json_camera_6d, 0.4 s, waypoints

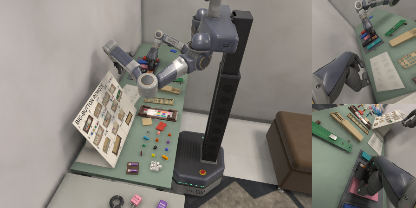R -25 -286 1724, -12 75 65, -29 60 -75, 24, tips 16 20 107, 17 73 107, 6 44 66, -10 41 60, -22 41 54. L -204 -191 1347, -3 78 63, -13 62 -77, 8, tips 17 -31 106, 18 -63 108, 6 -43 74, -10 -41 66, -22 -39 59. Base. Camera 915, 3 -77 -63
{"right": {"position": [-0.025, -0.286, 1.724], "rotation": [0.949, 0.277, -0.152, -0.294, 0.596, -0.747], "gripper": 0.024, "thumb": [0.016, 0.020, 0.107], "index": [0.017, 0.073, 0.107], "middle": [0.006, 0.044, 0.066], "ring": [-0.010, 0.041, 0.060], "little": [-0.022, 0.041, 0.054]}, "left": {"position": [-0.204, -0.191, 1.347], "rotation": [0.991, 0.104, -0.079, -0.127, 0.622, -0.772], "gripper": 0.008, "thumb": [0.017, -0.031, 0.106], "index": [0.018, -0.063, 0.108], "middle": [0.006, -0.043, 0.074], "ring": [-0.010, -0.041, 0.066], "little": [-0.022, -0.039, 0.059]}, "base": [0.000, 0.000, 0.000]}

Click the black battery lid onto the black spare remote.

{"right": {"position": [-0.043, -0.257, 1.698], "rotation": [0.974, 0.216, -0.070, -0.191, 0.613, -0.767], "gripper": 0.009, "thumb": [0.017, 0.022, 0.106], "index": [0.017, 0.070, 0.107], "middle": [0.006, 0.044, 0.067], "ring": [-0.010, 0.042, 0.059], "little": [-0.021, 0.041, 0.054]}, "left": {"position": [-0.204, -0.191, 1.347], "rotation": [0.991, 0.104, -0.079, -0.127, 0.623, -0.772], "gripper": 0.008, "thumb": [0.017, -0.031, 0.106], "index": [0.018, -0.063, 0.107], "middle": [0.006, -0.043, 0.073], "ring": [-0.010, -0.041, 0.066], "little": [-0.022, -0.039, 0.059]}, "base": [0.000, 0.000, 0.000]}
